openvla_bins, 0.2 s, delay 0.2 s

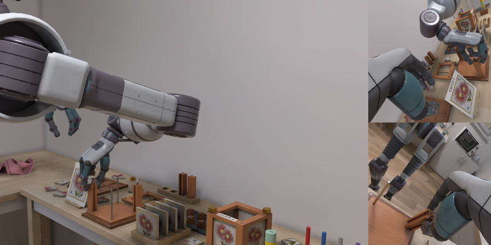R -329 223 1698, -16 95 26, -71 7 -71, 14, tips 22 34 153, 23 81 155, 9 55 81. L -469 35 1859, 16 97 17, -98 14 10, 36, tips 22 -30 153, 34 -86 155, 9 -86 154. Base. Camera 652, 2 -98 -18

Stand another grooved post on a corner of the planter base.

132 102 125 128 134 129 31 128 128 128 128 128 128 128 129 130 128 128 128 128 128 128 78 128 128 128 128 128 128 128 128 128 128 128 128
